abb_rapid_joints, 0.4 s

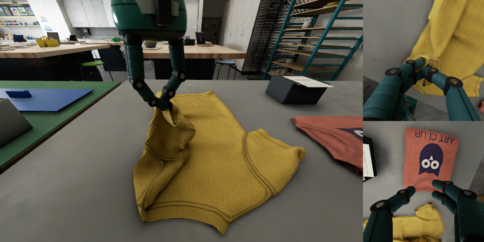R joints 84 94 -64 110 102 -90 -153, 418 -380 149, -9 -2 -100, -98 -16 9, 30, tips 0 -24 146, 12 24 147, -12 23 146. L joints 119 46 -95 115 -81 70 29, 389 36 106, 0 0 -100, 47 -88 0, 0, tips 0 4 145, 12 -5 148, -12 -2 145. Torso joints 441. Base. Head 0 35. Camera 192 0 197, 82 0 -57, 0 -100 0
T_ROB_R: MoveAbsJ [83.6,94.3,-63.6,110.1,101.7,-89.6,-152.5], vmax, fine, tool0;
T_ROB_R: g_MoveTo 30.2;
T_ROB_R: Set_thumb [0.0,-23.8,145.9];
T_ROB_R: Set_index [11.5,23.6,146.6];
T_ROB_R: Set_middle [-11.5,23.3,146.2];
T_ROB_L: MoveAbsJ [118.9,45.9,-95.5,115.3,-81.0,69.7,29.1], vmax, fine, tool0;
T_ROB_L: g_MoveTo 0.0;
T_ROB_L: Set_thumb [0.0,4.0,145.4];
T_ROB_L: Set_index [11.5,-5.5,147.7];
T_ROB_L: Set_middle [-11.5,-1.5,145.0];
Set_torso [441.3];
Set_base [0.0,0.0,0.0];
Set_head [0.0,35.0];

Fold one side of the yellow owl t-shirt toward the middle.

T_ROB_R: g_MoveTo 30.4;
T_ROB_R: Set_index [11.5,23.7,146.4];
T_ROB_L: MoveAbsJ [118.7,50.9,-95.0,117.5,-80.6,70.7,23.1], vmax, fine, tool0;
T_ROB_L: Set_thumb [0.0,-23.7,127.2];
T_ROB_L: Set_index [11.5,20.1,133.9];
T_ROB_L: Set_middle [-11.5,15.7,135.3];
Set_base [0.0,-0.1,0.0];
